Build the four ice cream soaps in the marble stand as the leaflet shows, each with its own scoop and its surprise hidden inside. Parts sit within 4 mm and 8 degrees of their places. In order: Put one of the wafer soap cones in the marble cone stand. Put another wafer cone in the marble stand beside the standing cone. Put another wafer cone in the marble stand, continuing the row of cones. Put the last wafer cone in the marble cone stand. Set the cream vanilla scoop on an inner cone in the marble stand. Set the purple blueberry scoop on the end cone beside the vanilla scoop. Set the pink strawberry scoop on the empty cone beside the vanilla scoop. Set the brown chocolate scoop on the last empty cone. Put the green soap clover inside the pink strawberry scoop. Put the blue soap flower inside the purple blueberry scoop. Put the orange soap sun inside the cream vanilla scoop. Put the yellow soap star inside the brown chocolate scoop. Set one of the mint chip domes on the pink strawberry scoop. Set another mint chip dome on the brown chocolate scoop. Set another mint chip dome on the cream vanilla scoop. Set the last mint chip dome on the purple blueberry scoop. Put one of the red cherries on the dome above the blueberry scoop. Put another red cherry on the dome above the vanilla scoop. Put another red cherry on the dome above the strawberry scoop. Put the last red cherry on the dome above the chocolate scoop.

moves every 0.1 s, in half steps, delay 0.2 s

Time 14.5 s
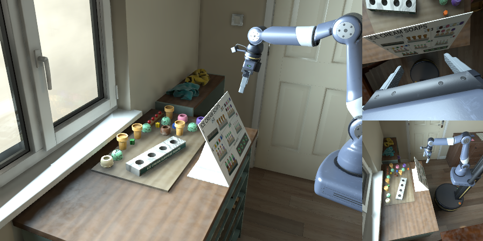C526 R566633611483599504528500596110e644557559

B554465531
B552467530
B549468529
B545471527
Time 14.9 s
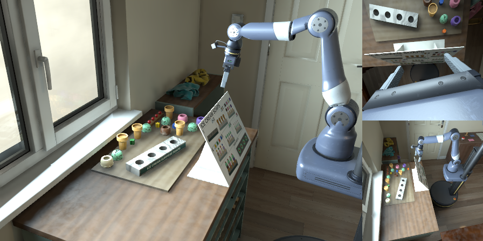C526 R547633626483599503518501598110e630557583

B540473524
B535477520
B530480517
B524484514
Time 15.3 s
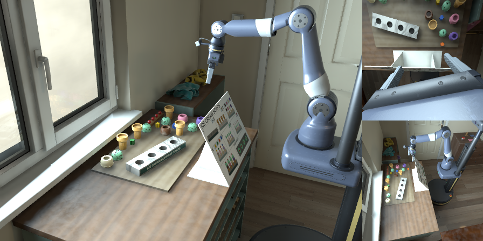C526 R531633637483599501510501599110e617557600

B517488511
B511493507
B505497503
hold
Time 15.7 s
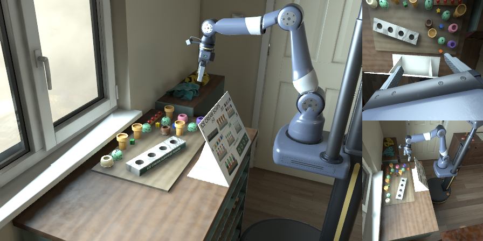C526 R523633642483599500506501600110e609557609

hold
hold
hold
R495508508499502498500
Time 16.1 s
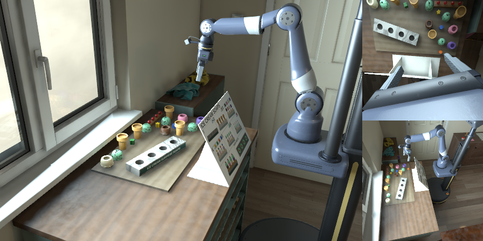C526 R521633643483599500505500600110e608557610

R485522516499504496500
R476546526500506496500
R471570532500506494491
R469582533500506494500
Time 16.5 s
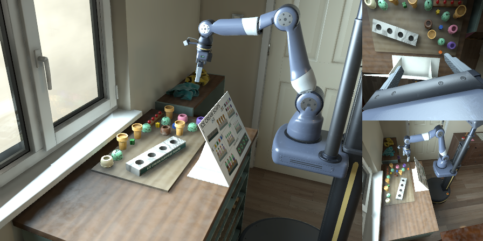C526 R519635644484599500507501600110e605558612

R469586533500508494481
R471584530500508494500
R472586528500506494485
R474588527500506494500
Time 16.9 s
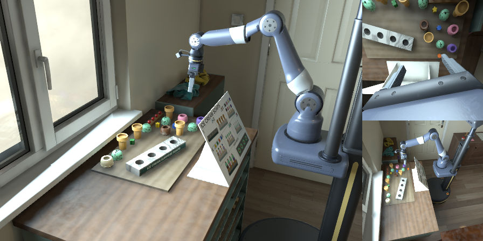C526 R512652651490599501512501599092e593566618

R476588526500506496488
R476586526500506496500
R477588525500508494500
R480590522498506494500
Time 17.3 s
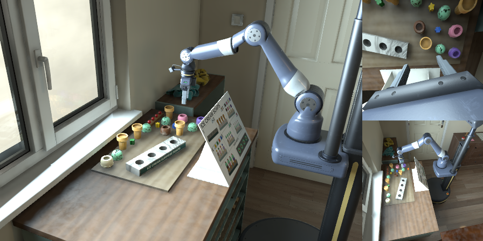C526 R506672658495600500517500599069e580578625

R485584516499506496500
R492566512
R496546506502502499500
R499522503
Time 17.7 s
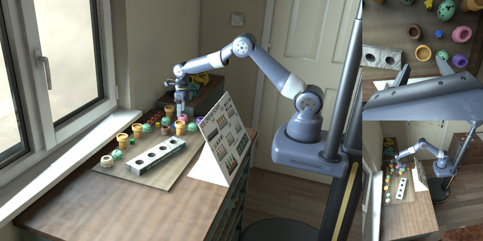C526 R502692662500600499522501598069e570593630

R500504500500500500500
R502498499
hold
R504502499
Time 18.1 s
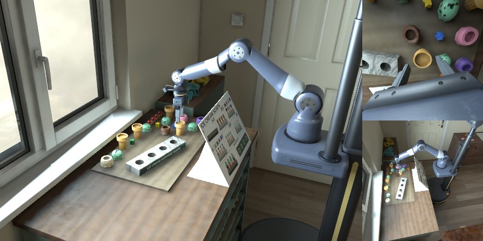C526 R501698663500600500523500597069e568597631

R504522499
R504542499
R504544499
R502532499
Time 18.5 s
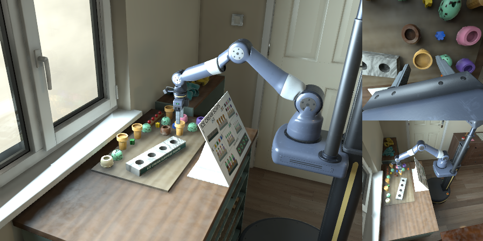C526 R501702663500600500523500597069e567598631

R503514501
R503502501
hold
R502498499500500500482
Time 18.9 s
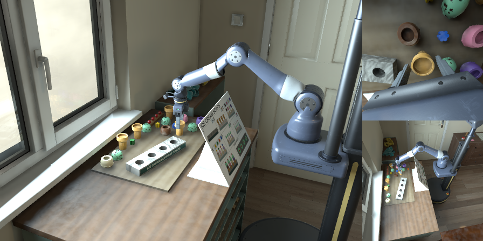C526 R501708663500600500523500597069e565602632

hold
hold
hold
hold
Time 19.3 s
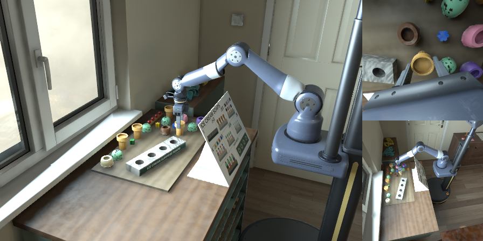C526 R501708663500600500523500597053e565602632

hold
R500474496500500500496
R499448485
R495434459
R490438431
R484452410
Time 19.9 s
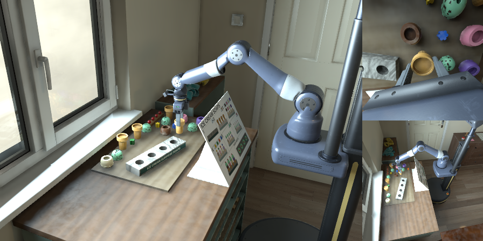C526 R501703662500600500523500597053e566599631

R481470403
R482490400
R484504404
R486516428
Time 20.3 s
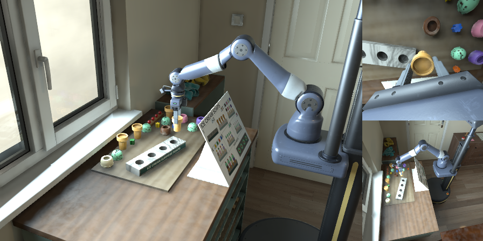C526 R497693644501600500523500597053e567591620

R493522458
R499514481
R502504495
hold
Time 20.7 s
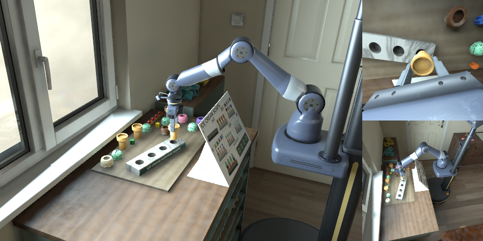C526 R494696628501600500523500597053e565592613

hold
hold
R503502501
R503510501
R503522501
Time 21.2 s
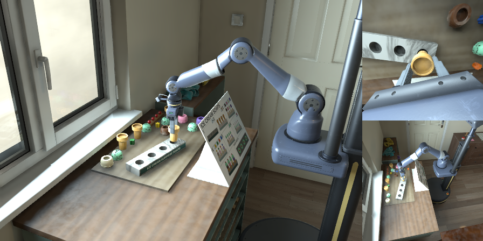C526 R494697627501600500523500597053e564592612

R502530499
R502528499
R502522499
R503514501
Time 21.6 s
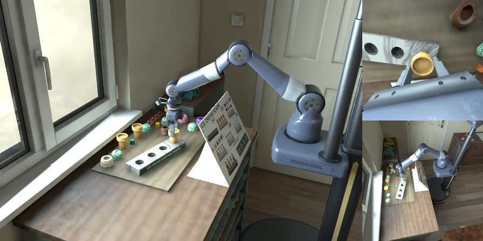C526 R494702627501600500523500597053e563595613

R503508501
hold
hold
R503498501501500502510
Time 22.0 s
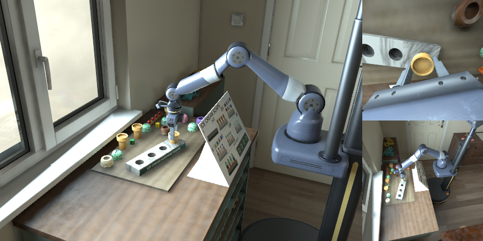C526 R494705627501600500523500597053e562597613

hold
hold
hold
hold
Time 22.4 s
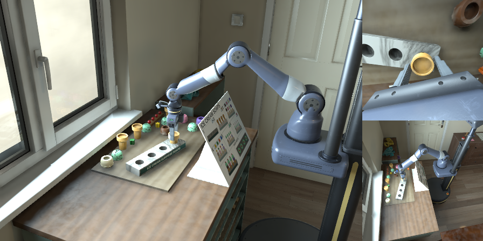C526 R494705627500600500523500597063e562597613

hold
R502474499
R503452501
R501448508
R501458519499502503500
R497470548501506508500
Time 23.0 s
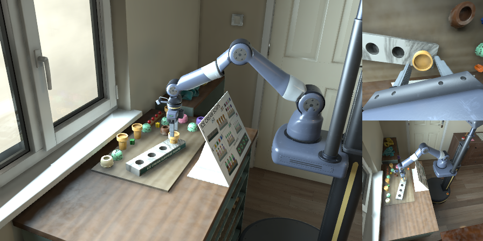C526 R494699627500600500523500597063e564594612

R495480579502510512500
R490488595503512514500
R490494604506512515503
R490500606506512515500
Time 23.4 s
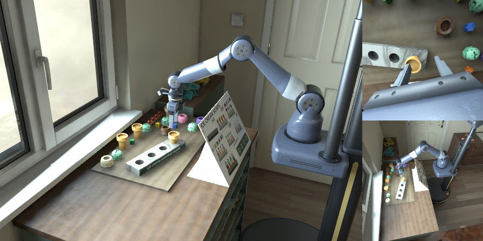C526 R493694637495600501527500596063e566591617

R492500605506512515500
R491500602506512515500
R489502604506514515505
R489504604507512514500
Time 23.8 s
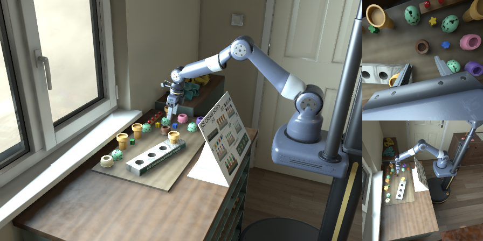C526 R490693660484599505535500594064e568593627

R489504604507512514500
R490506606507512514500
R489508604507512514500
R491508602507512514500
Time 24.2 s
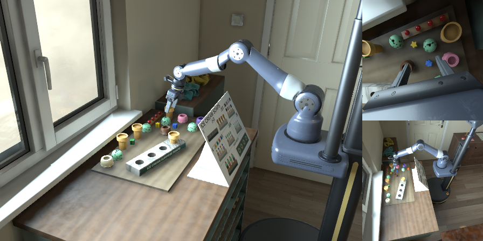C526 R488695686474596513545500589069e569600638

R491510597507512514500
R494510577508510510500
R497510550507506506500
R498504524
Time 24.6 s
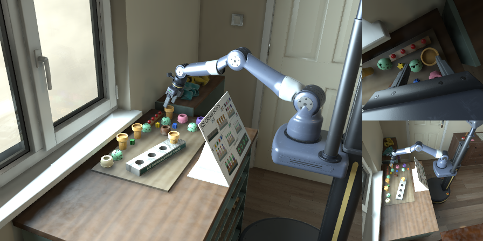C526 R486697708466592520553501585069e570611647

R501500508
hold
R502498499
R502500499
R501514497
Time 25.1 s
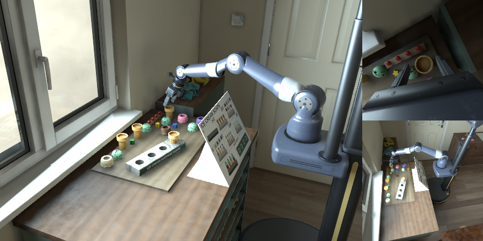C526 R485698713465591523554500584069e570616650

R503528497
R504532499
R502532499
R502526499
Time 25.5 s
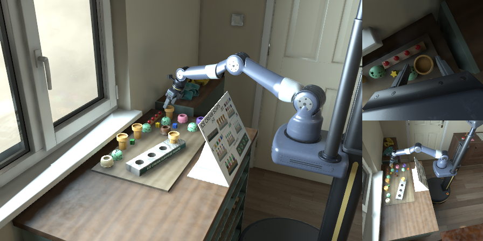C526 R485703713465591523554500584069e569618650

R502516499
R502508499
hold
hold
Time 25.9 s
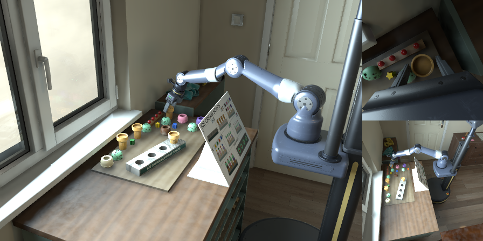C526 R485708713465591523554500584069e569621651

R502496499500500500482
hold
hold
hold
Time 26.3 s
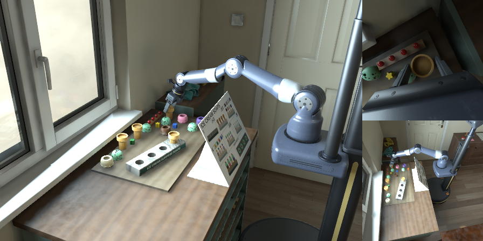C526 R485708713465591523554500584061e569622651

hold
hold
R502470493501498502496
R501442480501496502500
R500426455500490500500
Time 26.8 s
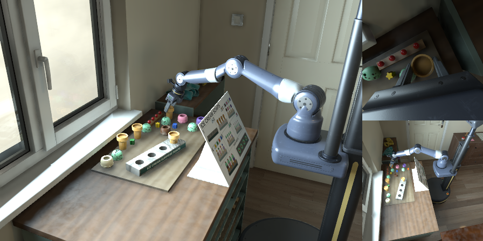C526 R485708712465591523554500584053e569622651

R499426428499484498500
R499430411500482500500
R498438403498482501500
R497450399498480501500
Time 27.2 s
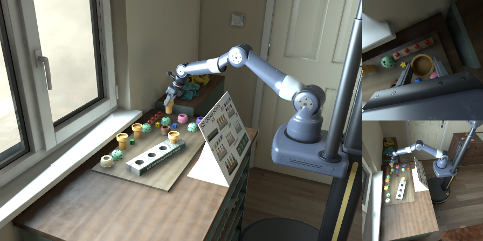C526 R485692701462590520546500589053e571607646

R497454394500480500500
R498460392500480500500
R498466392499480498500
R498472392499480498500
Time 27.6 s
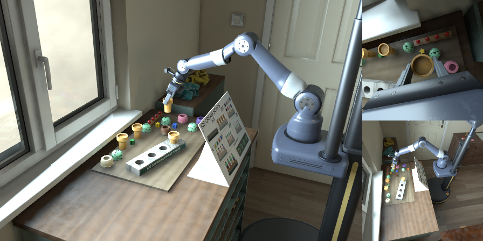C526 R483681678459590514533500594053e574591635

R498476390500480500500
R497482388500480500500
R497488388498480501500
R497498388498480501500
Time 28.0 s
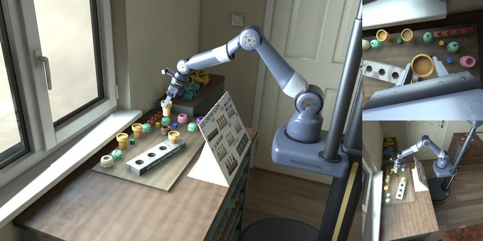C526 R482676654458590508518500598053e576581623

R498508390500480500500
R498522392500480500500
R497536399498480501500
R499560417498482501500
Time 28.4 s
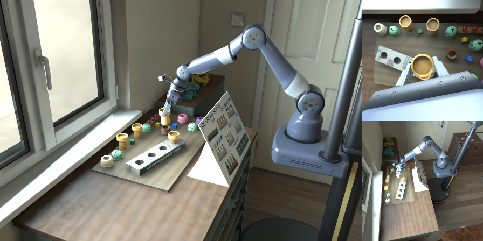C526 R481677629458591502503500600053e576578613

R500576436500484500500
R501570461500488500500
R501552485
R503526497
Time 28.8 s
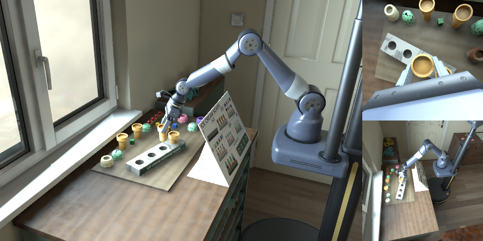C526 R480691612458591496490500600053e571582606

R504508500500498500500
R503498501
hold
hold
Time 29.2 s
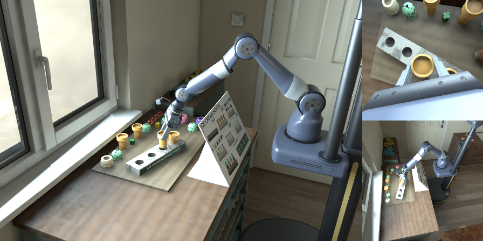C526 R480697611458591495488500599053e568586606

hold
R503496503
hold
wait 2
R504502500
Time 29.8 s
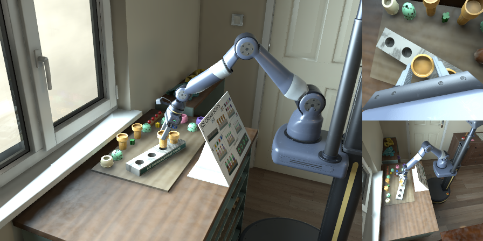C526 R480696611458591495488500599053e568586606

R504510500
R504522499
R502530499
R503528501
R503522501
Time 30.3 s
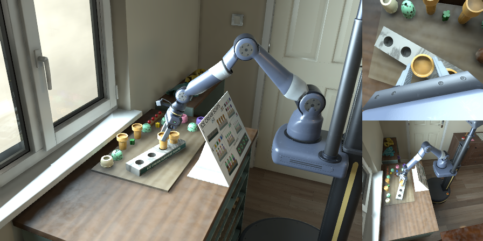C526 R480699611458591495488500599053e567587606

R503514501
R502508499
hold
hold
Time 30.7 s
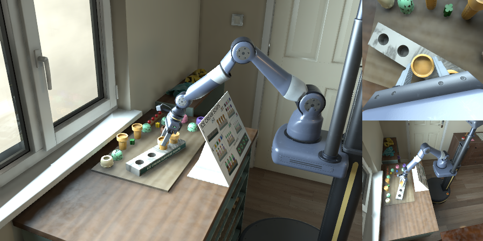C526 R480705611458591495488500599053e565591606

hold
R503498501501500502510
hold
hold
hold
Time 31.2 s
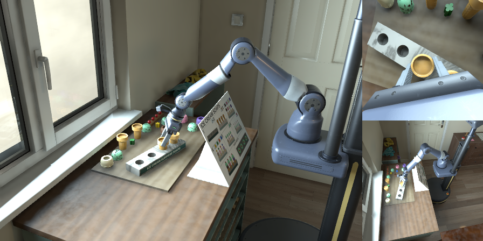C526 R480705611458591495488500599055e564591606

hold
hold
R503470501
R503440501
R501432504498502501500
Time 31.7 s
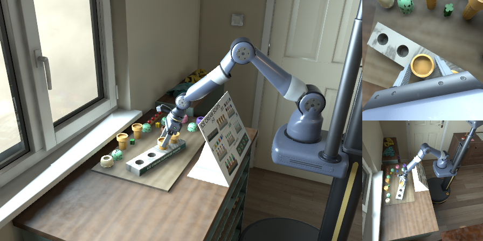C526 R480705611458591495488500599063e564591606

R493440511498504501500
R471458536500508504500
R450480561500514506503
R435496577499518509500
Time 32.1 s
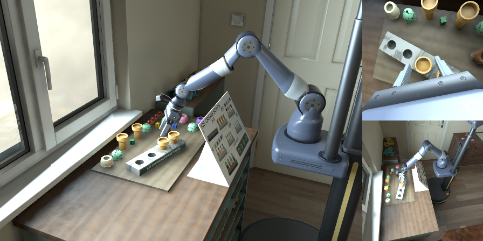C526 R478691613457590496490500600063e569584606

R427504585500520511504
R424508588500522513500
R426512587500522513500
R428518587502522512500
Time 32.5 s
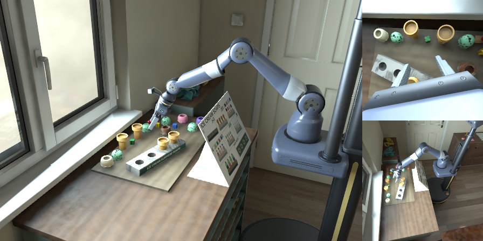C526 R463691630451587502504500600069e564592613

R432522581502520510500
R446522563501516508500
R465520543501510508500
R481510524502506506500
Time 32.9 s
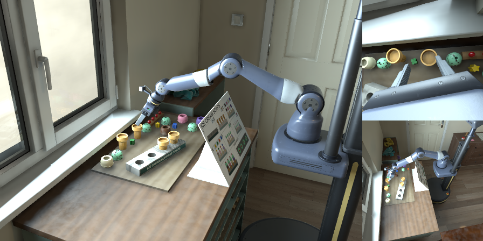C526 R450695647446584510518500598069e557611620

hold
hold
hold
hold
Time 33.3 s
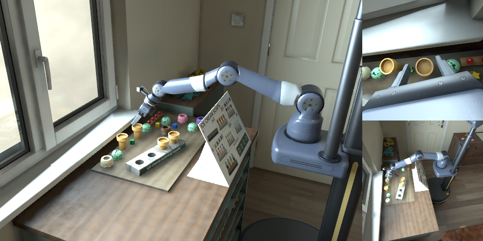C526 R445698653444582513523500597069e554621622

hold
R504514499
R506530498
R504536499
R503532501
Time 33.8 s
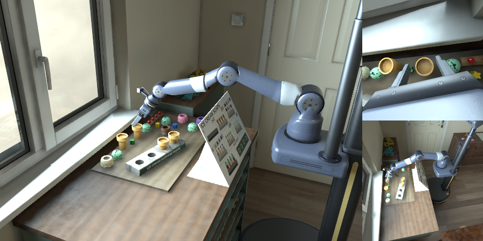C526 R445699652444582513523500597069e554621622

R503526501
R503518501
R502506499
hold
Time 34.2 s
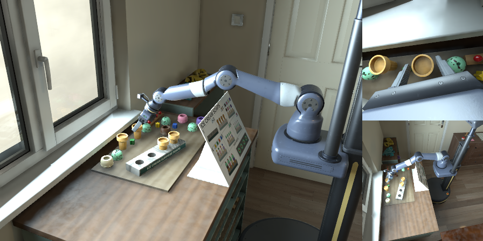C526 R445707652444582513523500597069e554626622

R504500499500500500482
hold
R503498501
hold
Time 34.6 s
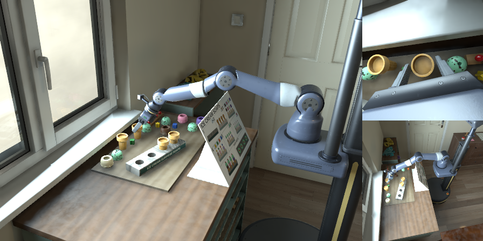C526 R445708652444582513523500597063e553626622

hold
hold
R506478493500496500496
R510458481500490500500
R519446453500482500500
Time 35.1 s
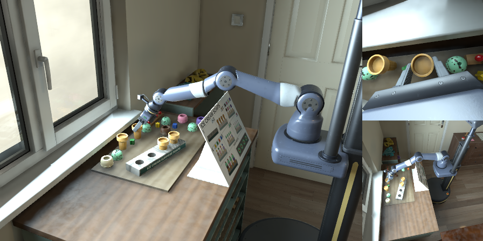C526 R445708652444582513523500597053e553626622

R531454427500474500500
R538462411500470500500
R540472406500468500500
R542480406500466500500
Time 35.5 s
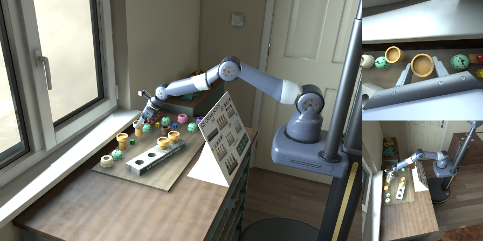C526 R449699642443582506510500599053e556612619

R541482404500466500500
R541486404497468499500
R543492403497466499500
R542498406500466500500
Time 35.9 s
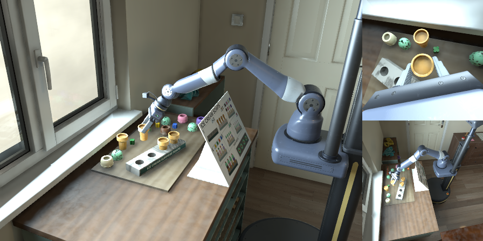C526 R457694622443582492485499599053e561599612

R538504413500470500500
R531512433500476500500
R521516458500484500500
R510510481500492500500
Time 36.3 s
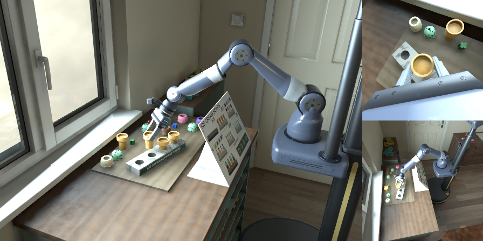C526 R465694601447582478462500592053e563593606

R505502496
hold
hold
R503502501
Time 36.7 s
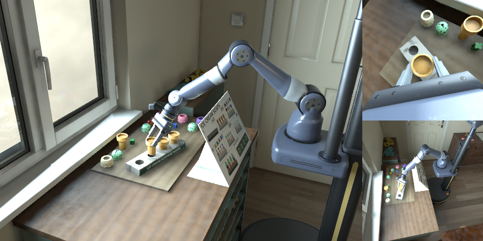C526 R467696595449582474455500589053e563593604

R501508502
R501520502
R503530501
R504530500
